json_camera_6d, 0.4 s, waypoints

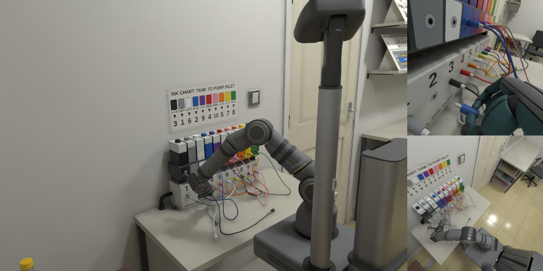R 2 278 1345, -28 70 66, 81 -20 55, 2, tips 15 28 90, 15 47 92, 6 38 53. Base. Camera 696, -5 -96 -26
{"arm": {"position": [0.002, 0.278, 1.345], "rotation": [-0.512, -0.691, 0.510, 0.813, -0.198, 0.547], "gripper": 0.002, "thumb": [0.015, 0.028, 0.090], "index": [0.015, 0.047, 0.092], "middle": [0.006, 0.038, 0.053]}, "base": [0.000, 0.000, 0.000]}

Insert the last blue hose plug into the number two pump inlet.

{"arm": {"position": [-0.013, 0.281, 1.372], "rotation": [-0.510, -0.695, 0.507, 0.812, -0.195, 0.550], "gripper": 0.000, "thumb": [0.018, 0.048, 0.078], "index": [0.020, 0.028, 0.077], "middle": [0.006, 0.038, 0.053]}, "base": [0.000, 0.000, 0.000]}
